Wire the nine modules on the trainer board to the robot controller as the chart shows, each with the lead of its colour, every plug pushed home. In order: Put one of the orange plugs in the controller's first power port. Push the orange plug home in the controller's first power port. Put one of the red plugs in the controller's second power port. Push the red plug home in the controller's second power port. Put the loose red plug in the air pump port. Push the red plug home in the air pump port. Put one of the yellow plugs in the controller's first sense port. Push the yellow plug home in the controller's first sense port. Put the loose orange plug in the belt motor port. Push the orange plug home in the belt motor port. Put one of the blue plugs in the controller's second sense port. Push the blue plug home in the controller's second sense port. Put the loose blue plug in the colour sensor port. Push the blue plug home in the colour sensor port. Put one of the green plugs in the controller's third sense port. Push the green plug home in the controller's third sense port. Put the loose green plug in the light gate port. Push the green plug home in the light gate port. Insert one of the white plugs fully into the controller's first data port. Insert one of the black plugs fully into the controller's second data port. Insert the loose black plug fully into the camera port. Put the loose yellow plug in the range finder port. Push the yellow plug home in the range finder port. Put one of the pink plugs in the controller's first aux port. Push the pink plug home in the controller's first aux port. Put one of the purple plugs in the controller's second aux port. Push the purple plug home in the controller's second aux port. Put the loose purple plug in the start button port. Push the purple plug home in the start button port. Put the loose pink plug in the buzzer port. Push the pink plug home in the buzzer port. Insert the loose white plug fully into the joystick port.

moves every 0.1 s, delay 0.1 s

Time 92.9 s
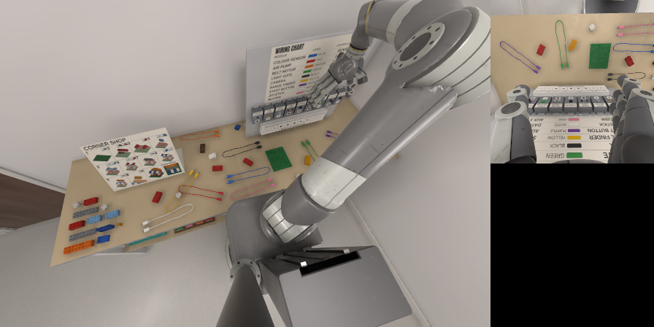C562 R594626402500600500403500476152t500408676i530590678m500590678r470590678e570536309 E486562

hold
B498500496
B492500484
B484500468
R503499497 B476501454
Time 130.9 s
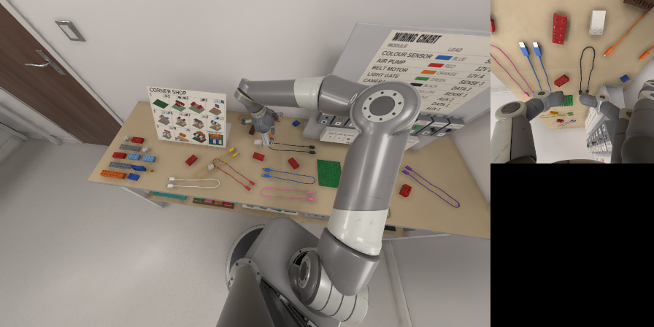C562 R532659370544590500520491598024t500475658i530623658m500522660r470625657e570560310 E538562

R495479467499501500500
R496487479
R498494490
hold
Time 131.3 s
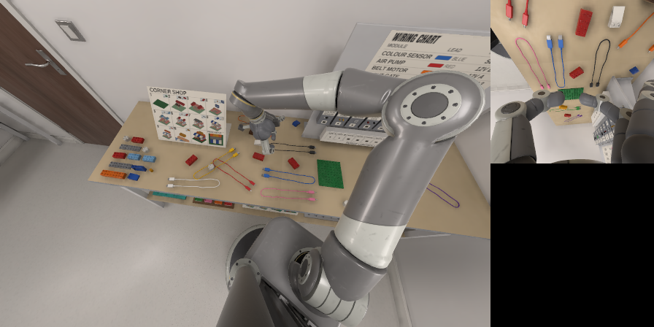C562 R530649354544590500520490597024t500475658i530623658m500522660r470625657e573549300 E538562

hold
hold
R501500500 B500500502
B500500509
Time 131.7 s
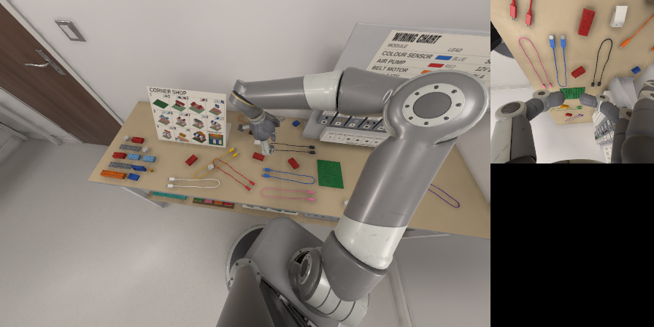C562 R530649354544590499521491597024t500475658i530623658m500522660r470625657e572549300 E538562

B500500521
B500500536
R498499500 B500500549
B500500559
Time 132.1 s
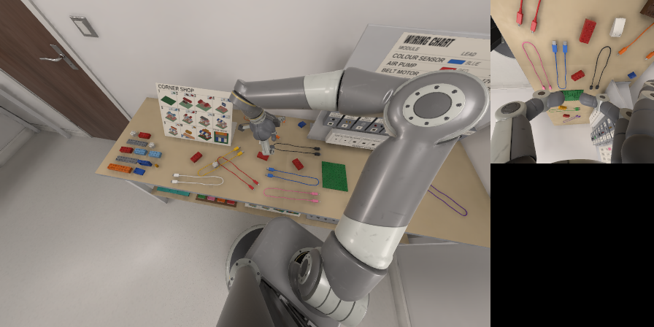C562 R530649354544590498521491597024t500475658i530623658m500522660r470625657e572549300 E538562

R499500499 B500500566
B500500570
B500500571
B500500568
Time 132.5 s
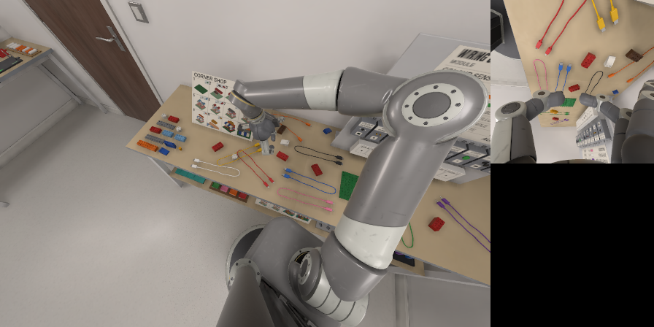C562 R529649353544590498521491597024t500475658i530623658m500522660r470625657e572549300 E538562

B500500562
B500500553
B500500541
B500500528
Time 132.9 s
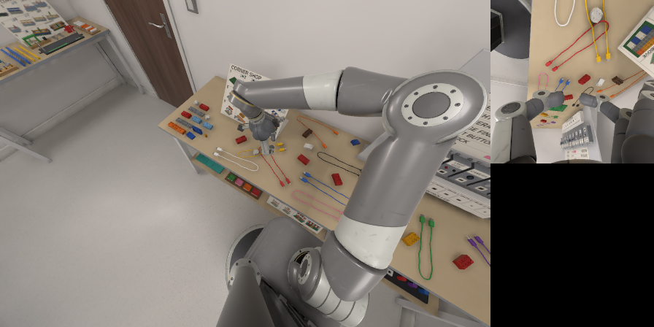C562 R529649353544590498521491597024t500475658i530623658m500522660r470625657e572549300 E538562

R502500500 B500500513
hold
hold
hold
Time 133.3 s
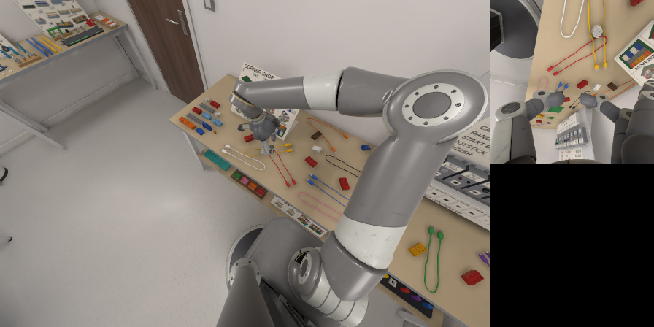C562 R530649353544590499521491597024t500475658i530623658m500522660r470625657e572549300 E538562

hold
E494500
E473500
E442500
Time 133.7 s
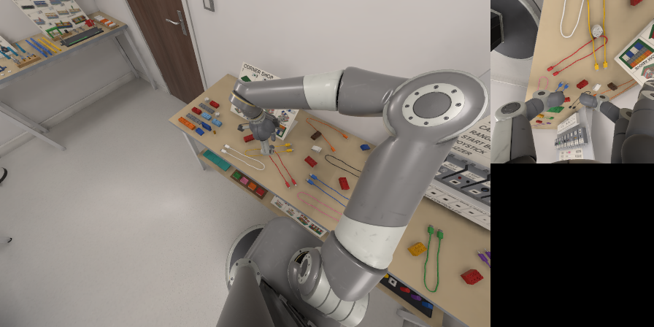C562 R529649354544590499520491598024t500475658i530623658m500522660r470625657e572549300 E537562

E409500
E387500
E382500
E396500
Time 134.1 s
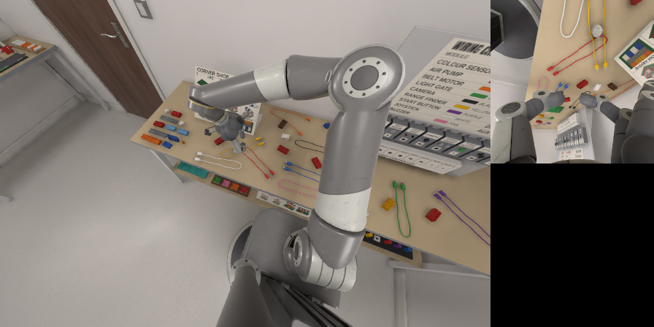C562 R489649357542590513488491599024t500475658i530623658m500522660r470625657e546549320 E519562

E426500
hold
hold
hold
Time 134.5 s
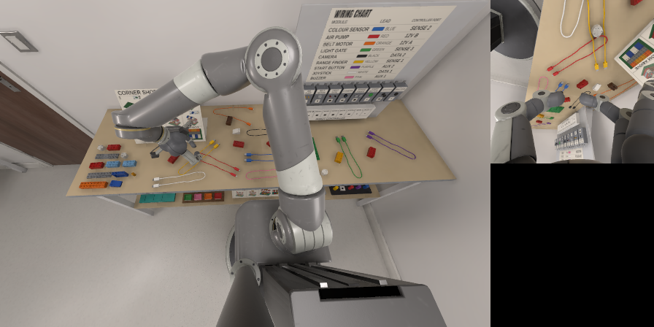C562 R444649344535590528452491588024t500475658i530623658m500522660r470625657e512549331 E497562

hold
hold
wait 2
R503502507500502500500
R508504516500504500500
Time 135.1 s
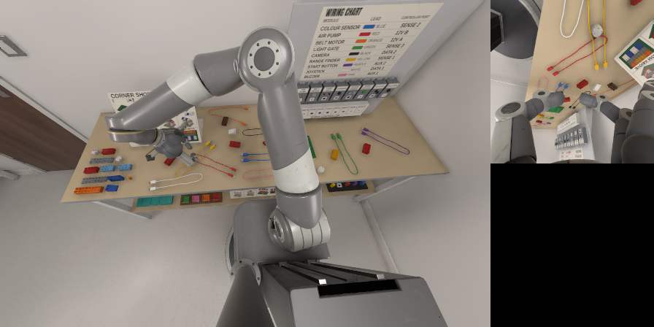C562 R442649343534590528451491587024t500475658i530623658m500522660r470625657e510549332 E496562

R515508529500507500500
R521511540500511500500
R526513550499514500500e515513517
R529515557500515500500e516517520
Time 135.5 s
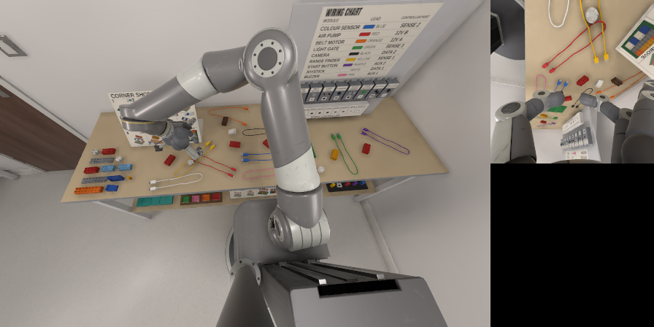C562 R448652355537590524461491592024t500475658i530623658m500522660r470625657e513551335 E496562

R531516560500516500500e513518519
R531516560500516500500e510519517
R530516560500515500500e508522517
R530516561501515500500e505525518
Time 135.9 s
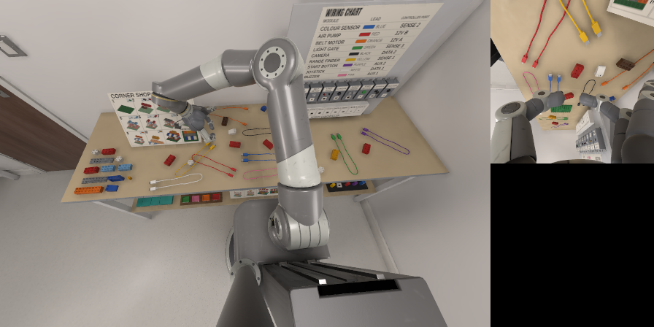C562 R461659381542590513484493598024t500475658i530623658m500522660r470625657e519559343 E496562

R530516560501516500500e502527518
R530516559500516500500e498530517
R529516557501514500500e494533516
R527515553501513500500e491535514
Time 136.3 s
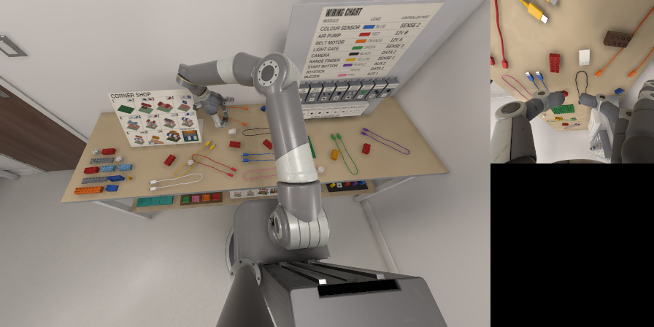C562 R475666407544590501509494599024t500475658i530623658m500522660r470625657e520572351 E496562

R525516548501512500500e488538513
R524520543501511500500e487542512
R521523532501508500500
R517524521501505500500
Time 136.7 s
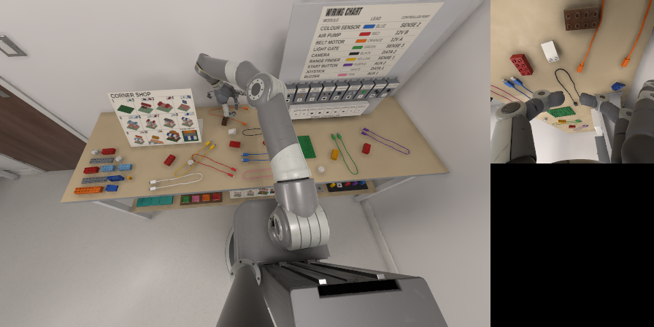C562 R487674429543590492529495596024t500475658i530623658m500522660r470625657e515589357 E496562

R511521510501503499500
R506516502
R502509499
hold
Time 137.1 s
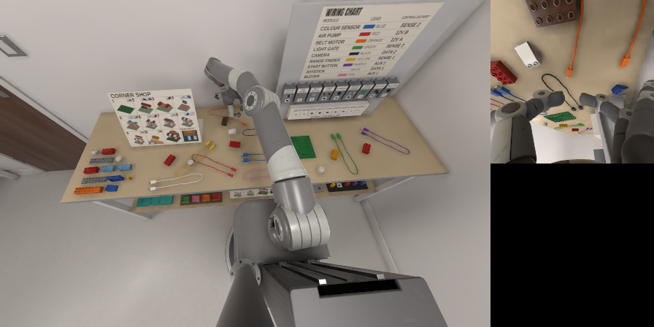C562 R492683434544589490534494594024t500475658i530623658m500522660r470625657e513600359 E496562

hold
hold
R500501500
R501504500500499501500
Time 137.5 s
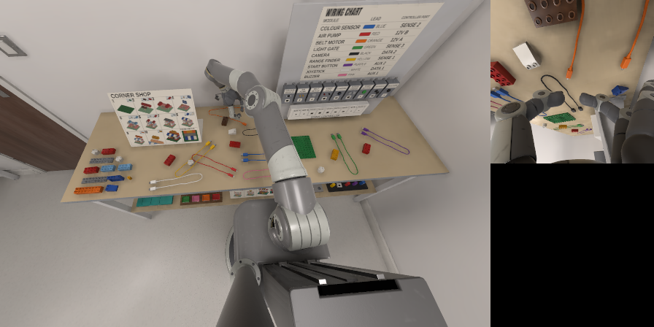C562 R492684434544589490534494594024t500475658i530623658m500522660r470625657e513599359 E496562

R501509500500498501500
R502517500500497500500
R502525499500496500500
R503530499501496500500
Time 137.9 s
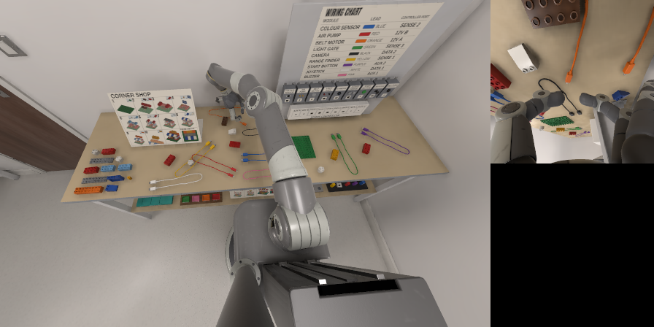C562 R493690434544590492531494595024t500475658i530623658m500522660r470625657e514600360 E496562

R504530498501496500500
R505525498500496501500e510510504
R505520498500497501500
R505513499
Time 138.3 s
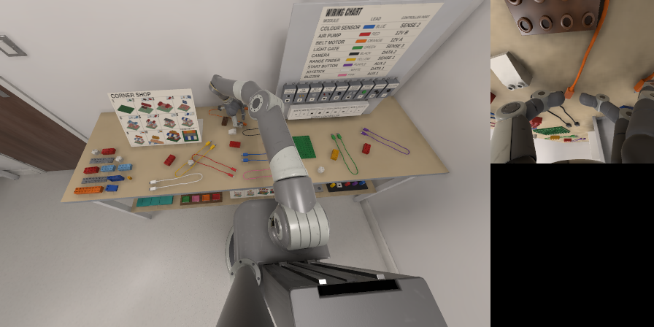C562 R495702433544590494525494597024t500475658i530624658m500522660r470625657e517605361 E496562

R503507499
R503505500i500498501
R502504500i500501499
Ri500502498
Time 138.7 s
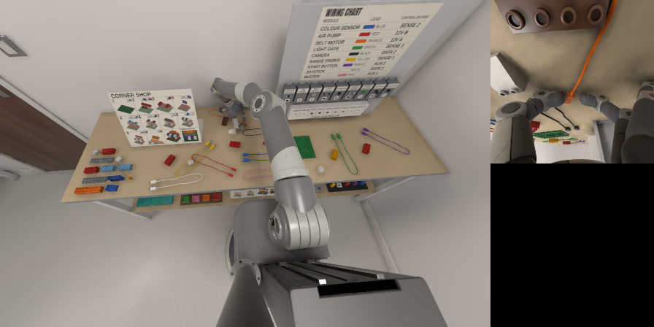C562 R496704433543590495524493597023t500476657i530622659m500522660r470625657e519606362 E496562

Rt500500501
R502503500
Ri500503497
Rt500503501i500502498m500496500
R500503500t500504501m500495500
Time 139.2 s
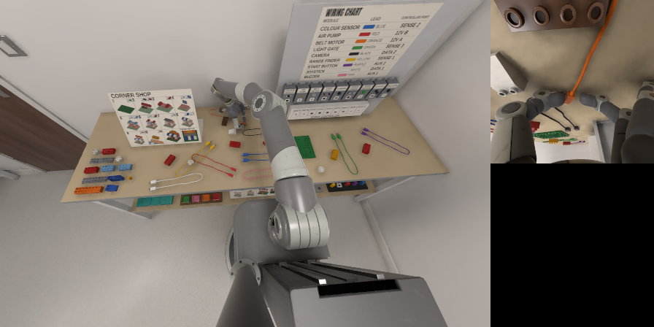C562 R496704433543590495524493597023t500476657i530623658m500522660r470625657e520606362 E496562

R501502500m500495500
R500502500t500503501m500495500
Rt500503501m500495500
Rt500503500m500495500
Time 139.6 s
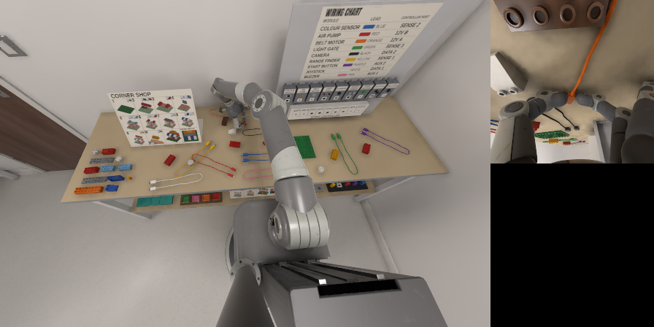C562 R496704433543590496524493597013t500480658i530623659m500516660r470625657e519606362 E496562

Rt500499500m500499499
Rt500506497i500499500m500489494r500497502
Rt500512493i500496503m500479487r500494505
Rt500517490i500493506m500474482r500493506
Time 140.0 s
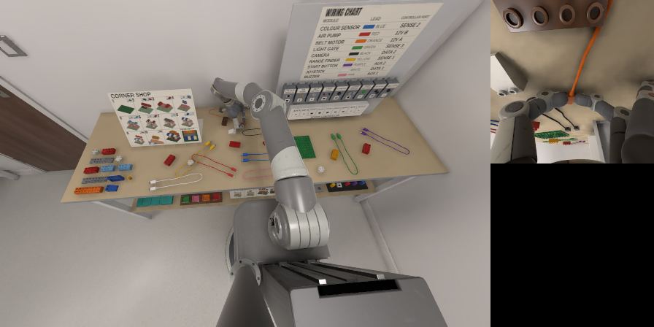C562 R496704434543590496524493597008t500481657i530622659m500512659r470623659e519606362 E496562

Ri500491507m500476484r500492506
Ri500490508m500475484r500492506
Rr500492506
Ri500492506r500492505
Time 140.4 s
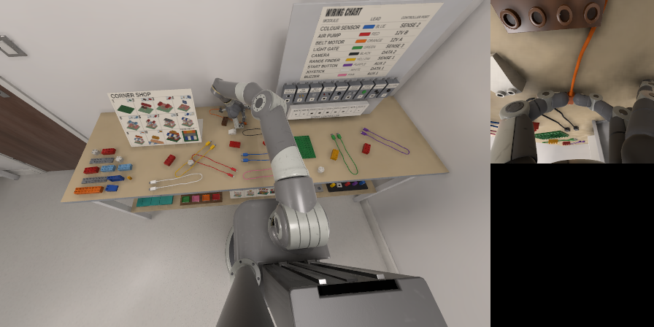C562 R496704434543590497524492597006t500482657i530620661m500512659r470613666e520606362 E496562

Ri500489508m500475483r500492505
Rt500517490r500492505
Rr500492505
R501501497
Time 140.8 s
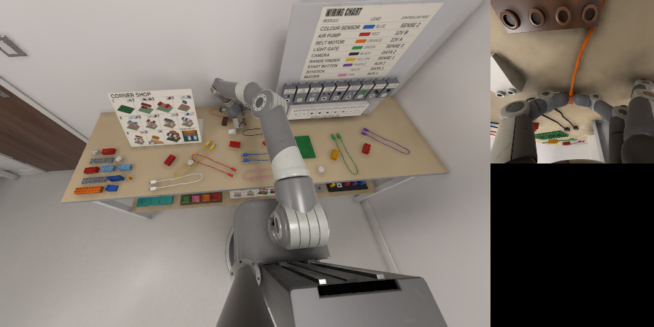C562 R496704434543590498524491597006t500482657i530616664m500512659r470604672e520605362 E496562

R501498497
R500494497
R500491497
R500487498
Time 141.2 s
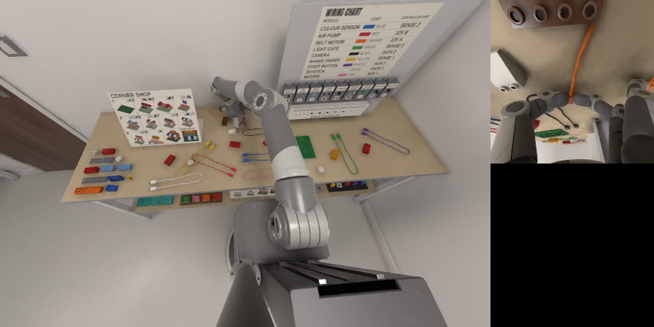C562 R496702434543590497524492597006t500482657i530608670m500512659r470599675e520604361 E496562

R500483499t500515491i500501499m500476484
R500482500t500512493i500501499m500481488r500498501
R500485500t500508495i500501499m500486492r500497501
R501492500t500507496i500504498m500488493r500498501
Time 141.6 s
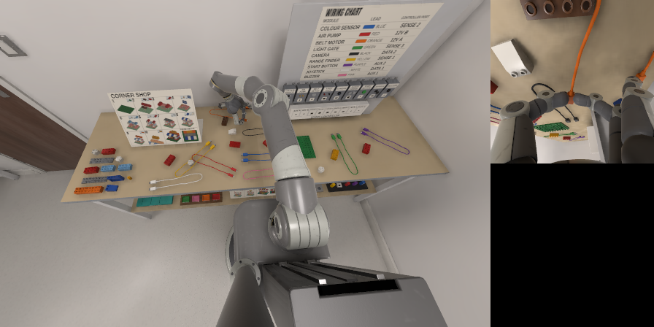C562 R496695433543590495524493597006t500482657i530602674m500512659r470598675e520600361 E496562

Ri500506496
Rr500499500
R500500500i500506496r500500499
Ri500507496r500509494
Rr500516491
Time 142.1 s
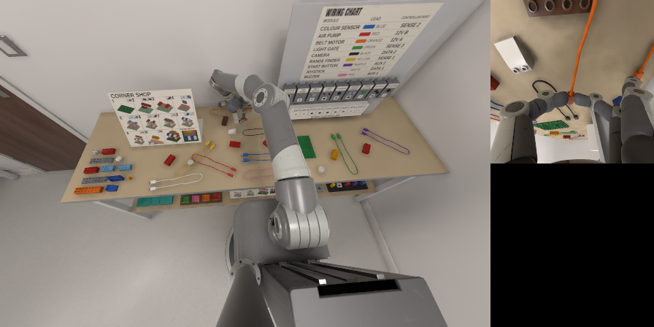C562 R496694433543590495524493597007t500482657i530602674m500512659r470596676e520599361 E496562

Ri500506496r500516490
Ri500507495r500515489
Ri500508494r500514489
Ri500509493r500509493
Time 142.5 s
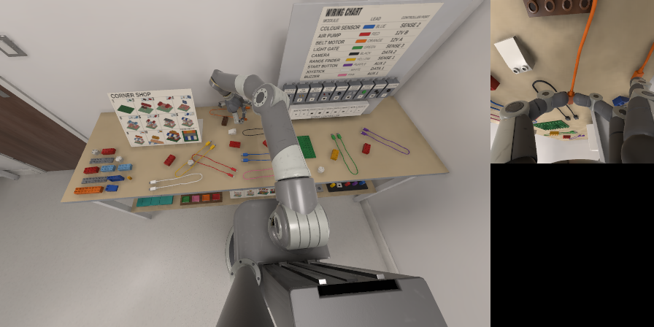C562 R496694433543590495524493597007t500482657i530610669m500512659r470614665e520599361 E496562

Ri500510492
Ri500511491r500503498
hold
hold
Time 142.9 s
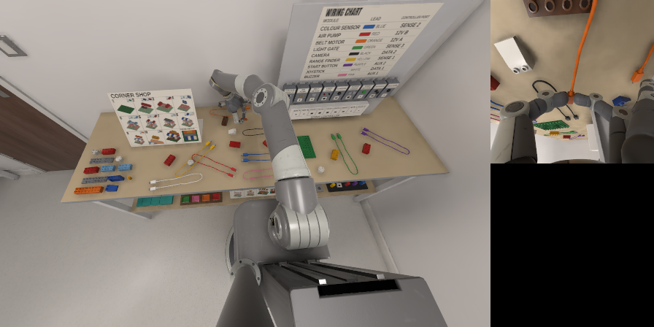C562 R496694433543590495524493597007t500482657i530622659m500512659r470623658e520599361 E496562

R500490500
R500478500500499499500
R500461499499496496500e497480494
R499446497498491493500e493471491
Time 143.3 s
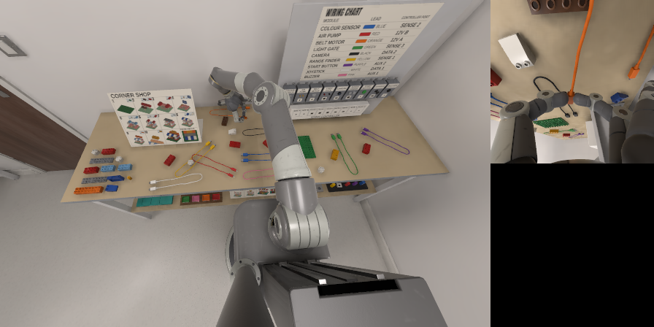C562 R496689433544590495524493597007t500482657i530624657m500512659r470625657e520596360 E496562

R499431496499483490500e492456485
R500422494499476487500e495447479
R501421492500471487500e509445477
R501424492501468488500e519444473
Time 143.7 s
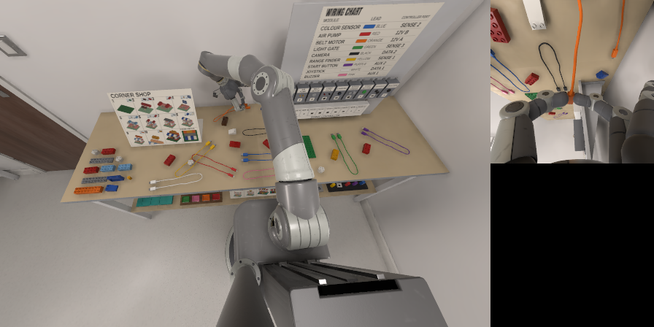C562 R496661432556583507498493600007t500482657i530624657m500512659r470625657e519577354 E496562

R502426492502467489500e526445468
R500425492503467491500e529444461
R500429492503468494500e532448456
R501434492502470496500e534456454
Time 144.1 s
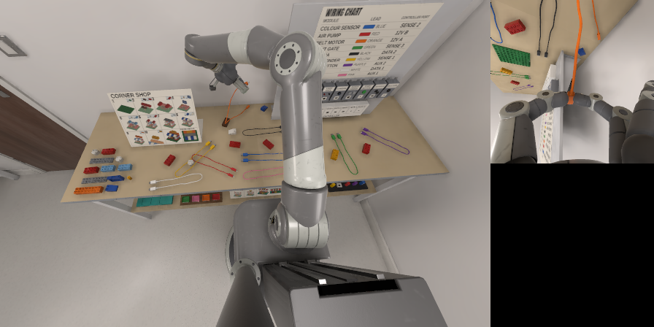C562 R497627429556573540449493586007t500482657i530624657m500512659r470625657e530552339 E496562

R501438494502472498500e533463454
R501445495501475499500e530471458
R501452495500478500500e526478463
R501455496500479501500e524483466
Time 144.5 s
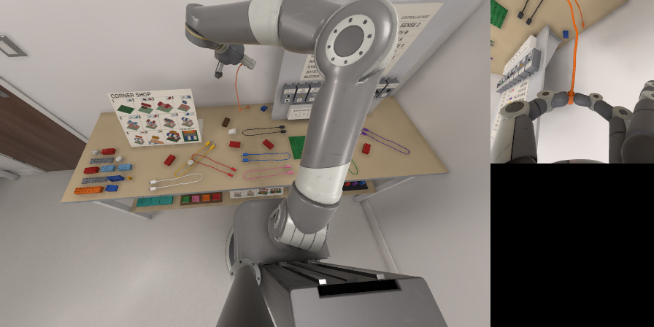C562 R496600427536569563417494555007t500482657i530625657m500512659r470625657e544535320 E496562

R502456496500480501500e523488469
R504458495500481501500e524492473
R504459496499482501500e525496479
R505459497499482501500e527501486
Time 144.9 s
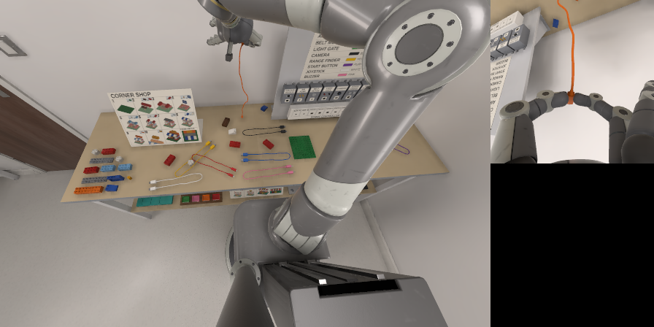C562 R496580425515569571404494526007t500482657i530625657m500512659r470625657e555529305 E496562

R510460496500481501500e533505489
R517461493500481501500e538509492
R526469492500486501500e536511492
R532483493499493501500e531510491
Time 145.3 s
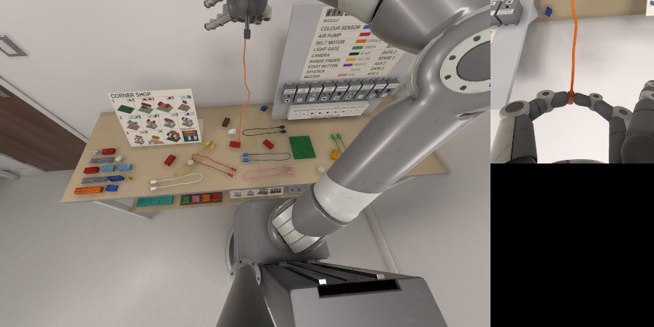C562 R500563422494569572400494497007t500482657i530625657m500512659r470625657e569531299 E496562

R536494493499497501500e529510488
R542499491e531511484
R551500489500500500500
R556500488500499500500
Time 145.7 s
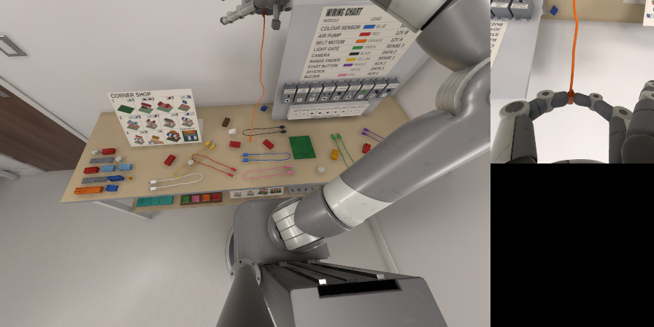C562 R515558418488569571401494489007t500482657i530625657m500512659r470625657e583535293 E496562

R561500486499499500500
R568501484499499501500
R575501483499499501500e537527473
R581500482499498500500e534528473
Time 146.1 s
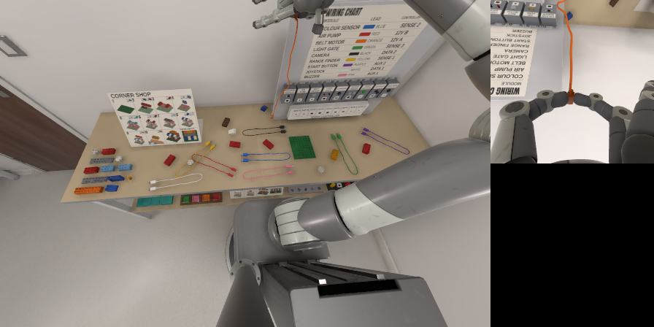C562 R542558412486569571401494487007t500482657i530625657m500512659r470625657e599543282 E496562

R586500480499498500500e530528472
R591501479e525527473
R592501479499499501500e520524477
R590501479498498501500e515520483
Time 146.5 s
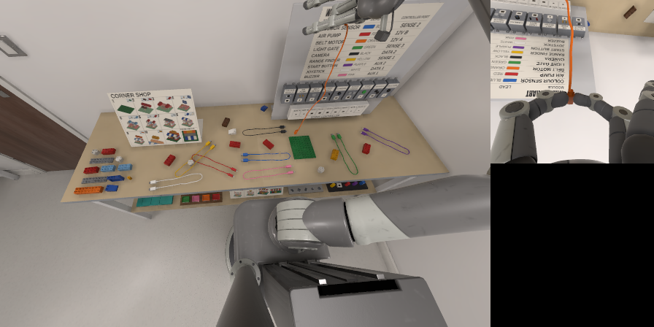C562 R579558403484569571401494484007t500482657i530625657m500512659r470625657e612556269 E496562

R585501480498498500500e511516490
R579501482499499500500e508512495
R572501484499499500500e505508500
R566502485e503505506
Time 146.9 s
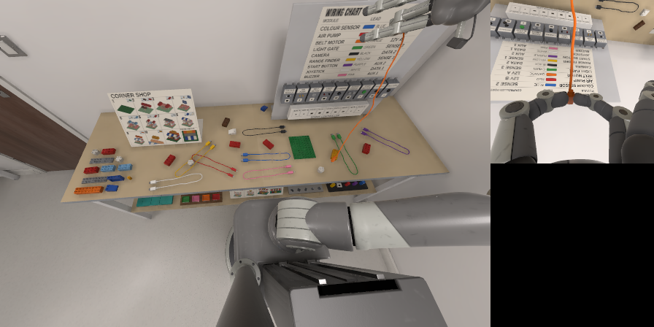C562 R616558394481569570402494480007t500482657i530625657m500512659r470625657e618564263 E496562

R559502487499500500500
R553501489499500500500
R546505490499500500500
R540512492499500500500
